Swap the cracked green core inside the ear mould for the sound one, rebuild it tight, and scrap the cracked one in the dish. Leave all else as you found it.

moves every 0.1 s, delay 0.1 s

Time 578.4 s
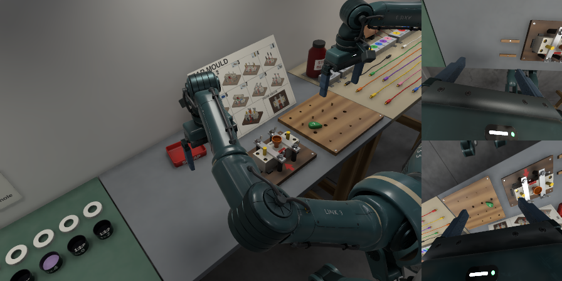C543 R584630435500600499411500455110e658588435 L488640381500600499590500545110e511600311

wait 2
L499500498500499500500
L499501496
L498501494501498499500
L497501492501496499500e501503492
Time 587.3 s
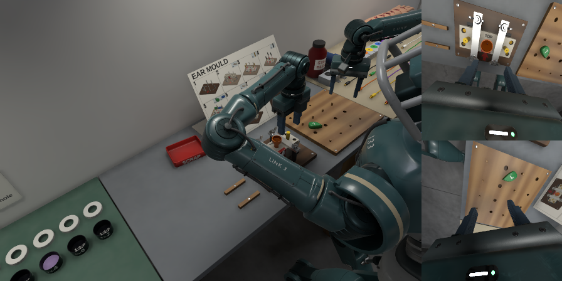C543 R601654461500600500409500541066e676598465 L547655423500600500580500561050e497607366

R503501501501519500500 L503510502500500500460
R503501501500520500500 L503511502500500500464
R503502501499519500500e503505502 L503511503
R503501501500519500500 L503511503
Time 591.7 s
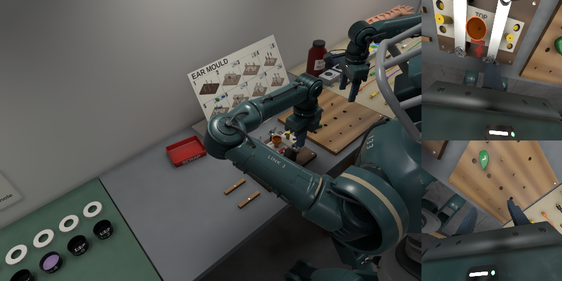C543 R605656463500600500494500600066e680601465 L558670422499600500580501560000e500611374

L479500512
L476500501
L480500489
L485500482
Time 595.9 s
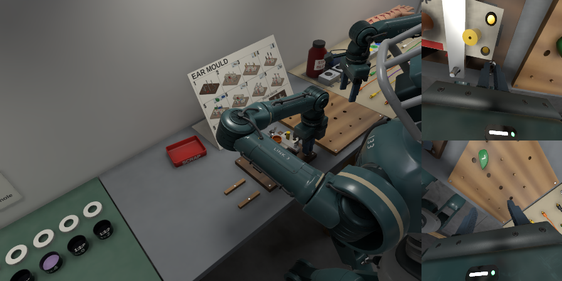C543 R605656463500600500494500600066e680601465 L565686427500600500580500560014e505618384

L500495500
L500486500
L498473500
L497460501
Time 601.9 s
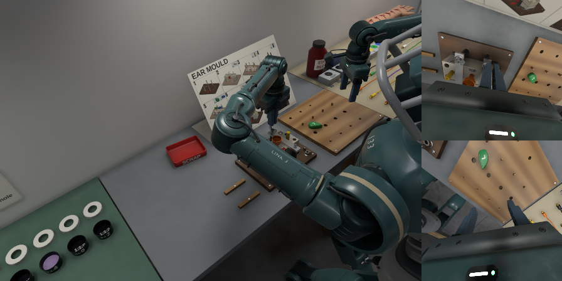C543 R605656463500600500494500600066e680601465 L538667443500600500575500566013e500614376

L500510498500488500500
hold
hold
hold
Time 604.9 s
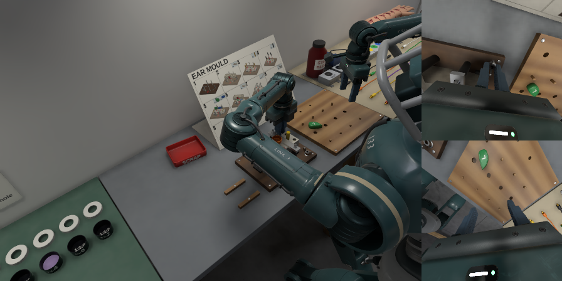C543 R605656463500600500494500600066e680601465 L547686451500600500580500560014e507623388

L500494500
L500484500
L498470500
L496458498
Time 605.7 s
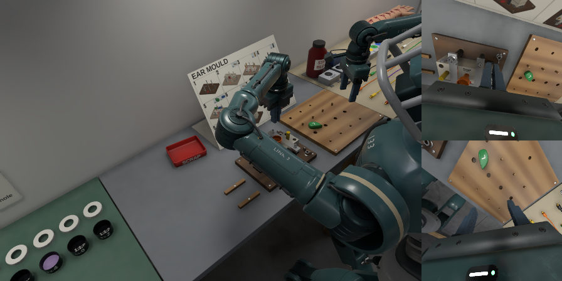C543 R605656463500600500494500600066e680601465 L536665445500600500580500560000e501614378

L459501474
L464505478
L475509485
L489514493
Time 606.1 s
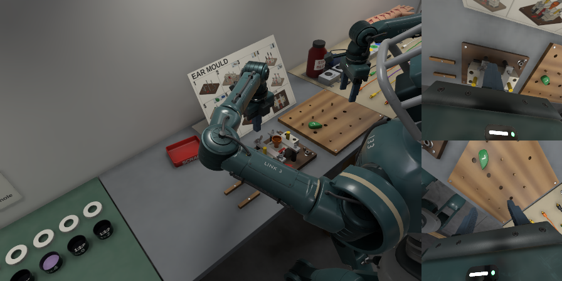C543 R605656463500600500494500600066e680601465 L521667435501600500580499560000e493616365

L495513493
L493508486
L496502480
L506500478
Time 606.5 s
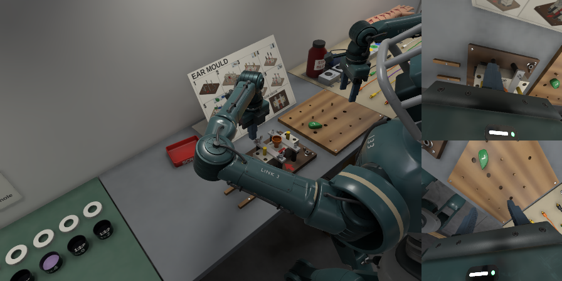C543 R605656463500600500494500600066e680601465 L519670430500600500580500560000e490618360

L516499484e499494492
L524499490
L525499501
L519500515
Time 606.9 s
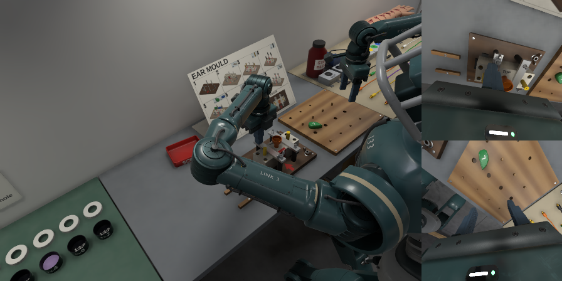C543 R605656463500600500494500600066e680601465 L525670427499600500580500560000e491616360

L512500522
L504500525
L488500520
L478501513
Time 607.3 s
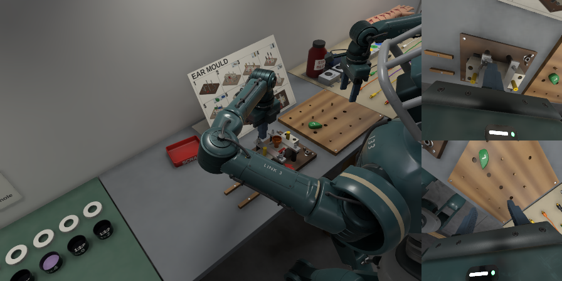C543 R606656463500600500494500600066e680601465 L526670434500600499580501560000e494617367

L477501500
L482500485
L491500478
L504500478e494496482
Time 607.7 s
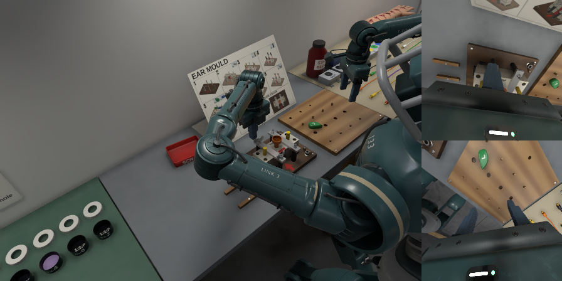C543 R605656463500600500494500600066e680601465 L519670430501600500580500560000e490618360

L516499484
L523499492
L523500504
L518500516
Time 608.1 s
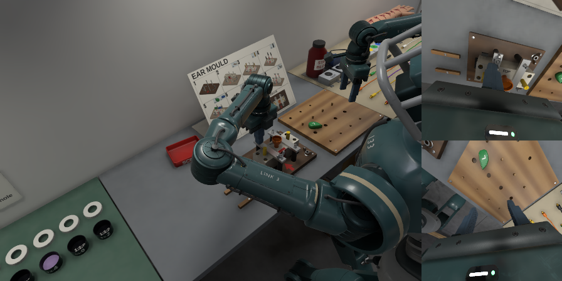C543 R605656463500600500494500600066e680601465 L525670427499600500580500560000e491616360

L512500522
L503500525
L486500518
L477501509
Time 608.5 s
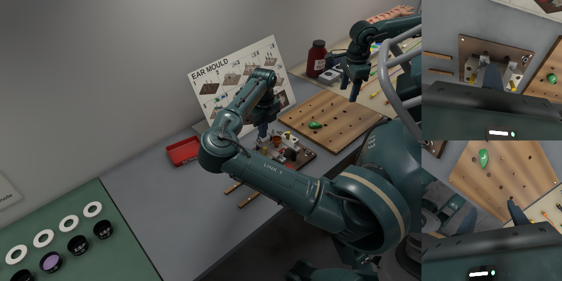C543 R605656463500600500494500600066e680601465 L526670435500600499580500560000e494617367

L478500495501500500500
L482500485
L491500479e492497479
L504500477
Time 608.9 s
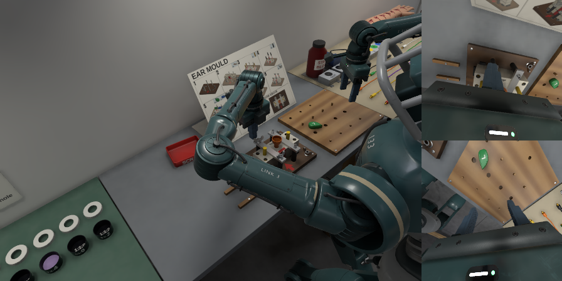C543 R605656463500600500494500600066e680601465 L519670432500600500580499560000e491618363

L516499483
L522500493
L523500505
L518500515
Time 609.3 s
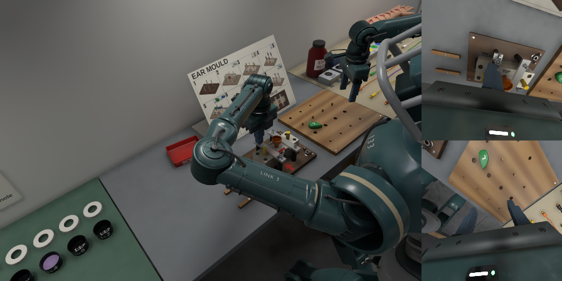C543 R605656463500600500494500600066e680601465 L525670427499600500580501561000e491616360

L512500521
L504499525
L486500519
L477501511
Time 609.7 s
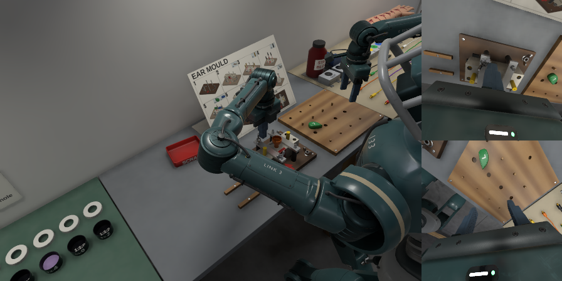C543 R606656463500600500494500600066e680601465 L526670435500600500580500560000e494617367

L478501495
L483499484e492499481
L491500479e492497478
L504500478
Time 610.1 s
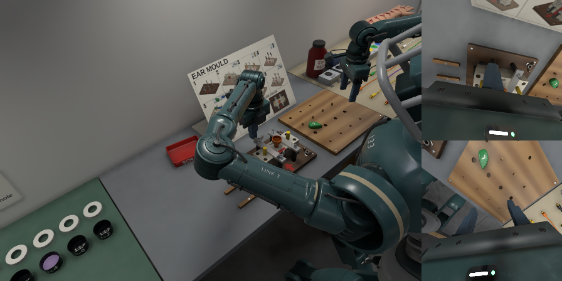C543 R605656463500600500494500600066e680601465 L519670430500600500580499560000e491617360

L512500482
L514499491
L510497496
L504491499
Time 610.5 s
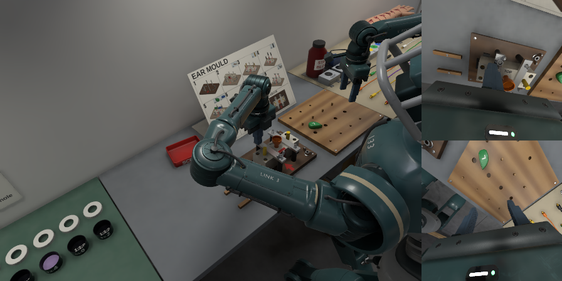C543 R605656463500600500494500600066e680601465 L524669425500600500580500560000e490617358

L500490505500497500514
L499495516500491500500
L499502518499486500500
L500509511499485500500
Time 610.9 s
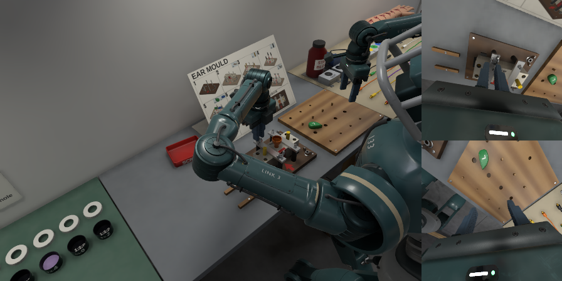C543 R605656463500600500494500600066e680601465 L524667430500600500573500569014e492615362

L500510502500489500500
hold
hold
L500500501500499500500
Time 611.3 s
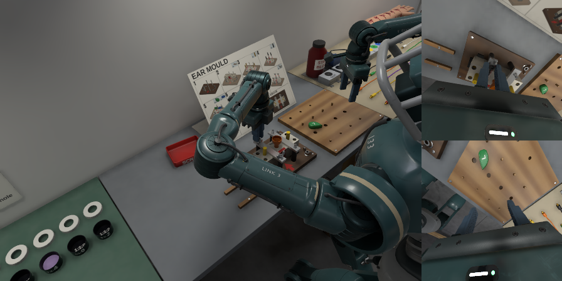C543 R605656463500600500494500600066e680601465 L524670431500600500565500576014e492616362

L500500500500499500486
L500500500500500500500
hold
hold
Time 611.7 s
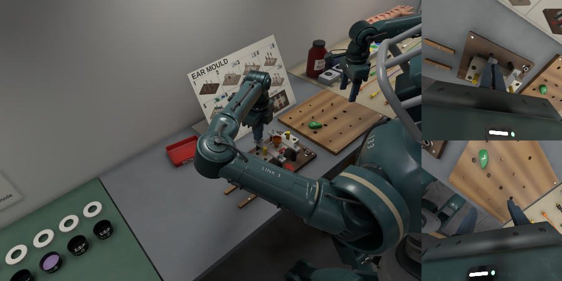C543 R605656463500600500494500600066e680601465 L524670431500600500565500576003e492616363

hold
hold
L500492500500497500500
L497485499500495500500
L486486494500500500500e498493489
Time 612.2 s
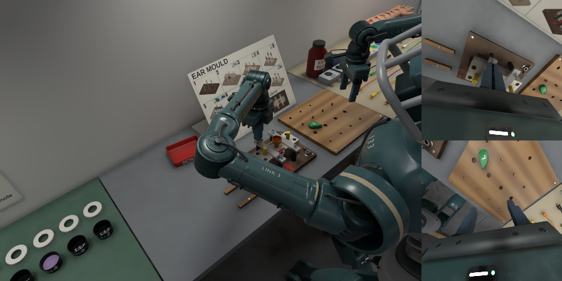C543 R605656463500600500494500600066e680601465 L524668431500600500563500578003e492615362

L474494488500507500500
L471508486500511500500
L475523488500513500500
L485537494500513500500
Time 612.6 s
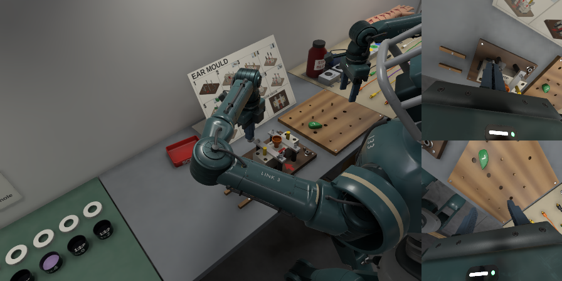C543 R605656463500600500494500600066e680601465 L514668426500600500571500571003e489618354

L495543498500510500500
L500535500500507501500e497514501
L501523500e499506501
L501512500501501500500
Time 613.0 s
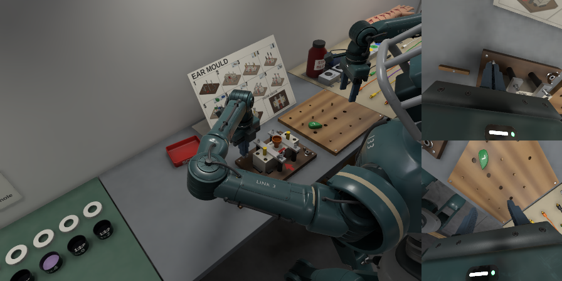C543 R605656463500600500494500600066e680601465 L511683425500600500580501560003e487624354

L500507500
hold
L500501500
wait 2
L500501500500500500511
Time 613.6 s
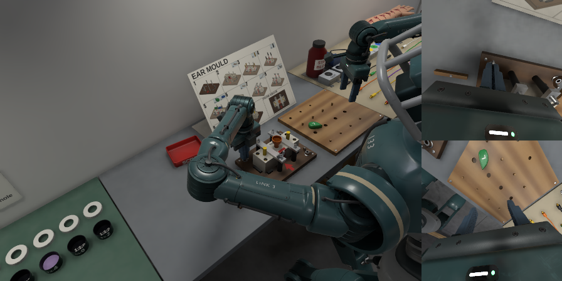C543 R605656463500600500494500600066e680601465 L512686425500600500580500560003e487625354

hold
hold
hold
L500494500
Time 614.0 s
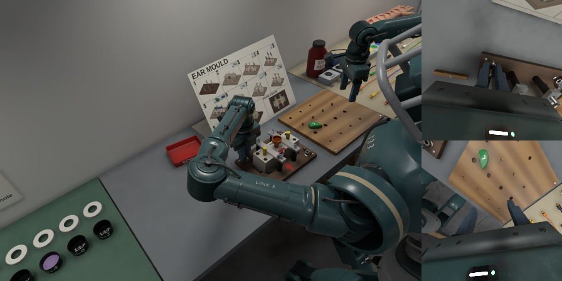C543 R605656463500600500494500600066e680601465 L512686425500600500580500560014e487625354

L500485500
L500473500
L502461499
L511458495500501500486
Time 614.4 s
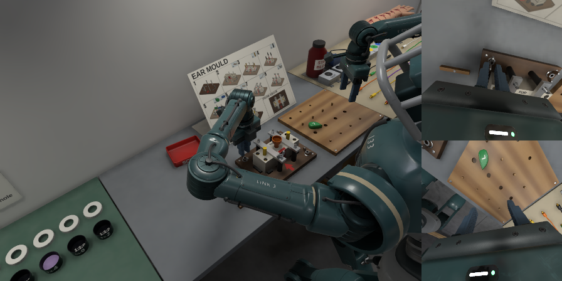C543 R605656463500600500494500600066e680601465 L512675425500600500580500560014e487621353

L525465490e505481499
L536478485499500500500e505483501
L543491483e504489503
L542501483e504493505
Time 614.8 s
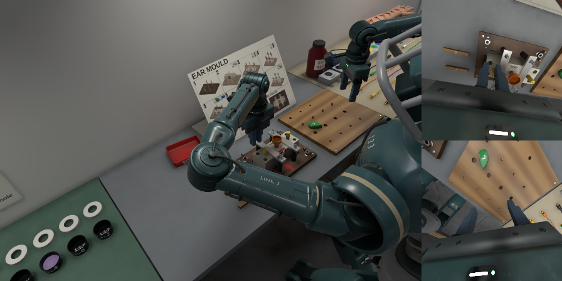C543 R605656463500600500494500600066e680601465 L526665419499600500580500560014e489614353

L534506486
L523510490
L511514496
L499513494
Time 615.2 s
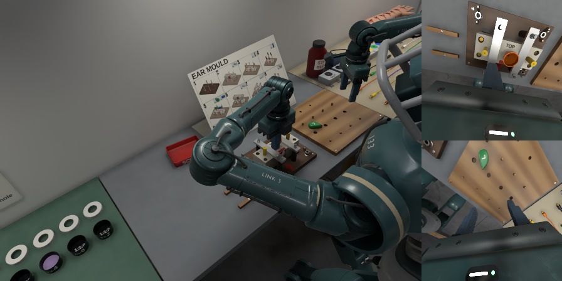C543 R605656463500600500494500600066e680601465 L536669415499600500580501560000e490614356

L493506486
L495501480
L505500479
L515500484
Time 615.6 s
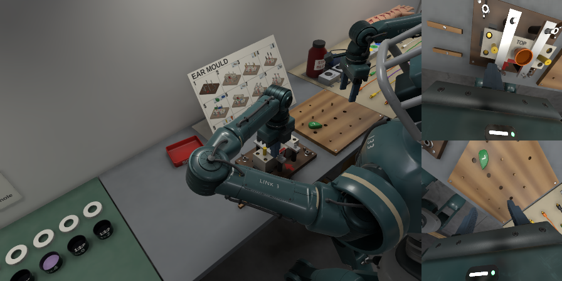C543 R605656463500600500494500600066e680601465 L535670408500600501580500560000e488616349

L522500493
L522499505
L518499515e509492523
L512500521
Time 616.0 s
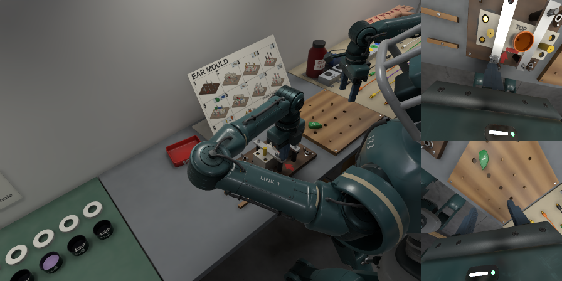C543 R605656463501600500494500600066e680601465 L541670408498600499579502561000e490613355

R502500501500500501500 L503500526
R500501501 L486501519
L477500508
L477500495
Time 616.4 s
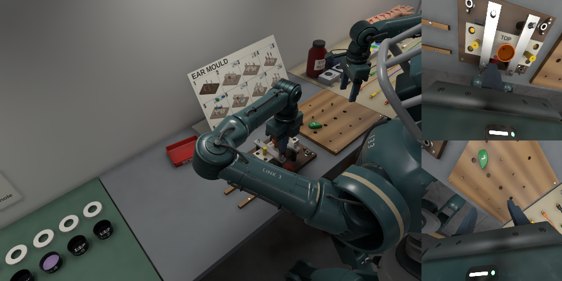C543 R605656463500600500494500600066e681601465 L539670416500600500580500560000e491614358

L482500485
L492500479
L504500478
L515500483
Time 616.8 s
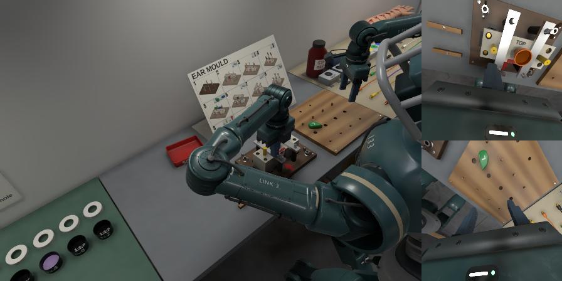C543 R605656463500600500494500600066e681601465 L535670408500600500580500560000e488616349

L522500492e505491508
L523499505
L518499516
L512500521
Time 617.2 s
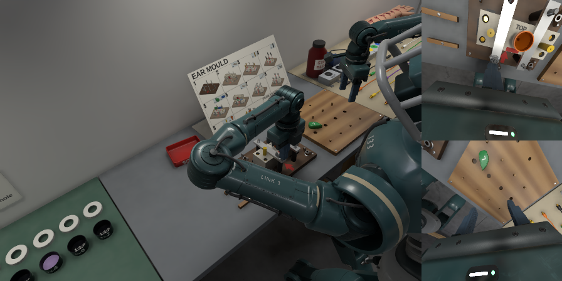C543 R605656463500600500494500600066e680601465 L543670409499600500580501560000e491612355

L498500523
L485500518
L477500508
L478500495
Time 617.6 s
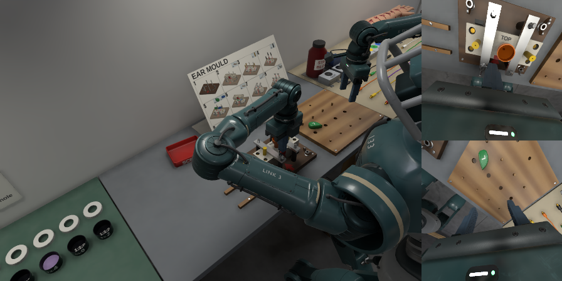C543 R605656463500600500494500600066e681601465 L539670416500600500580500560000e491614358

L482500484
L492501479
L504500478
L515500483
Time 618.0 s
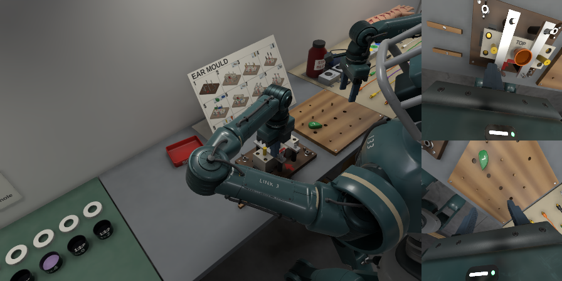C543 R605656463500600500494500600066e681601465 L535670408500600501580500560000e488616349

L522500492
L523499505e508491519
L518499516e509492523
L512499521e508497522
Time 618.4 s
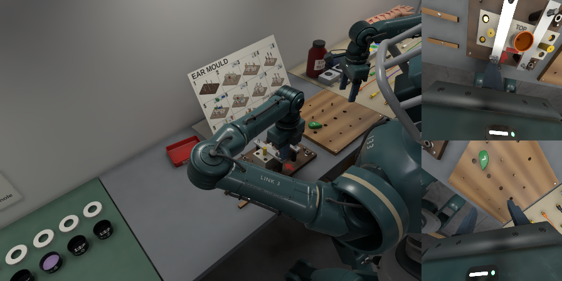C543 R605656463500600500494500600066e681601465 L541670408499600500580501560000e490613353

L498500523e504501513
L484501517
L477500508
L478500495
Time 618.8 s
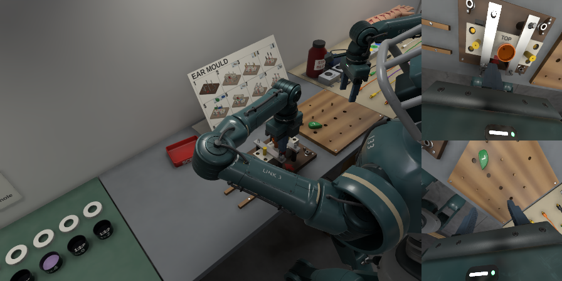C543 R605656463500600500494500600066e681601465 L539670416500600500580500560000e491614357

L483500484
L492500478
L504500478
L512500483
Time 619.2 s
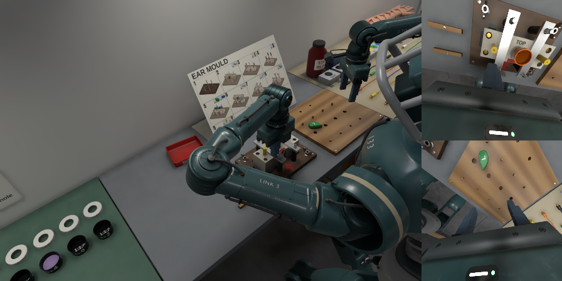C543 R605656463500600500494500600066e681601465 L535670408500600500580500560000e488615349

L514500491
L511497496
L504491499
L499490506500497500514
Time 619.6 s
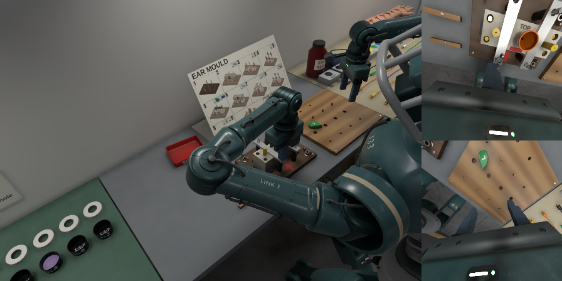C543 R605656463500600500494500600066e681601465 L540668405500600500580500560000e489614350

L499495516500491499500
L500502518499487499500e505495513
L500509510499485500500
L500509502500488500500
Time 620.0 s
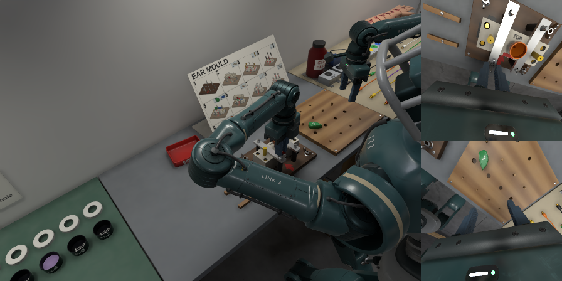C543 R605656463500600500494500600066e681601465 L539669411500600499569500573014e490612354

hold
L500502500
hold
L500500500500500500486
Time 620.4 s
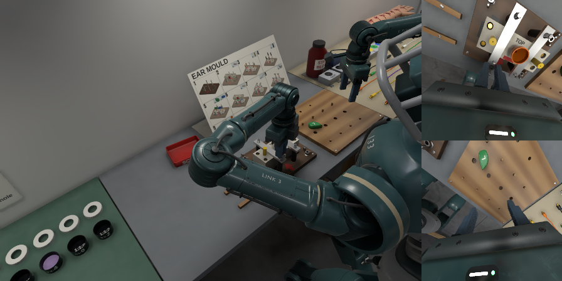C543 R605656463500600500494500600066e681601465 L539670411500600500565500576014e490613354

hold
hold
hold
hold
hold
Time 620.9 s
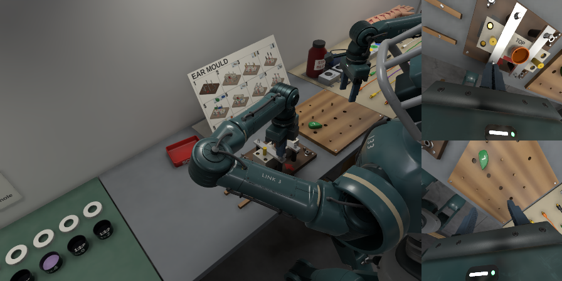C543 R605656463500600500494500600066e681601465 L539670411500600500565500576003e490613354

L499492500500497500500
L498485498500495500500
L490486489500500501500
L481493479501507501500
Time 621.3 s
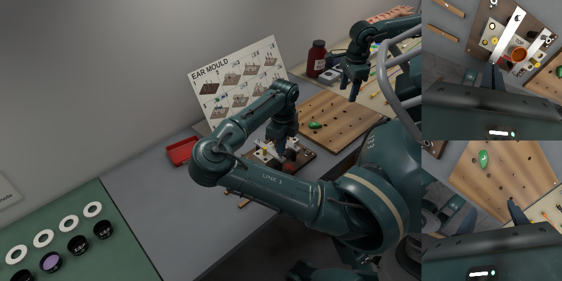C543 R605656463500600500494500600066e681601465 L537665409500600500563500578003e490611351

L479508476501512500500
L482523479500513500500
L490538488499512500500e493518487
L497544496499510500500
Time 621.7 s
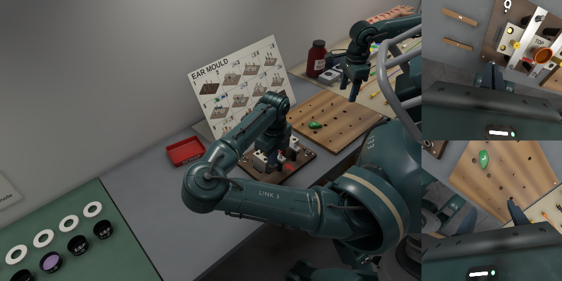C543 R605656463500600500494500600066e681601465 L530674401500600500576500566003e486618340

L500535499500507500500
L500522500501504500500
L500512500
L500508500
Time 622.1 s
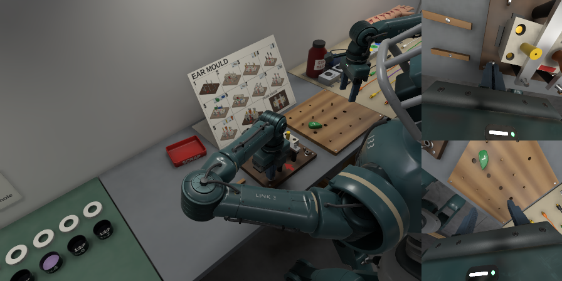C543 R605656463500600500494500600066e681601465 L530685400501600500580499560003e485623340

hold
hold
L500501500500500500511
hold
hold
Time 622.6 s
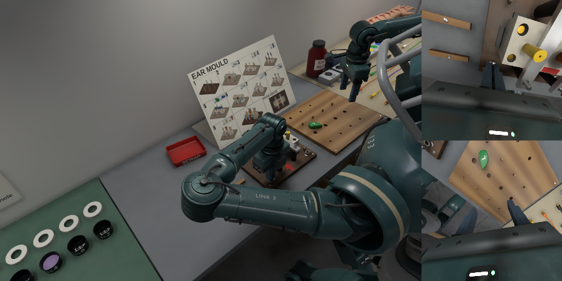C543 R605656463500600500494500600066e681601465 L530686401500600500580500560009e485624341

hold
L501498500
L501488500
L500476501
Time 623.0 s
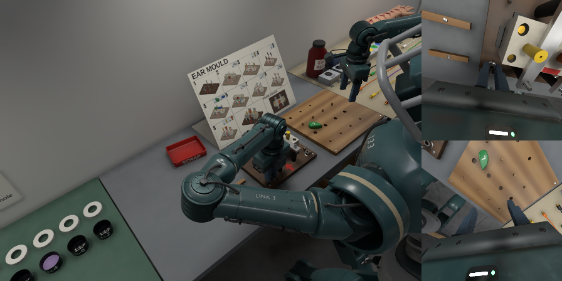C543 R605656463500600500494500600066e681601465 L530686400500600500580500560014e485624341

L500463503
L503456508500500500516
L511467523e510478525
L516485537
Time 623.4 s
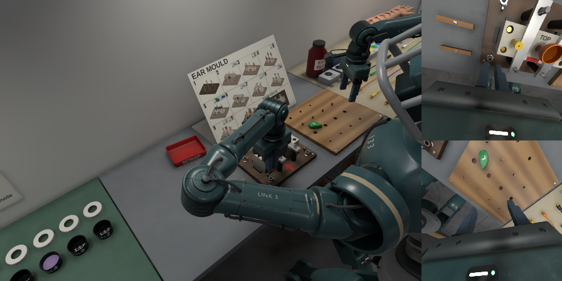C543 R605656463500600500494500600066e681601465 L531670403500600501580499560019e487616344

L514504533499500500500
L508516519
L503520507
L501519502
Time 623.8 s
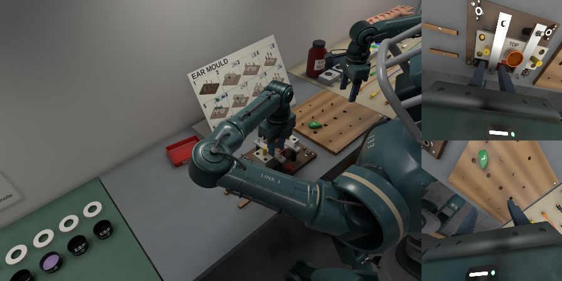C543 R605656463500600500494500600066e681601465 L536672415500600500580500560030e490616356

L501513500
hold
L500501500
L500501500500500500470
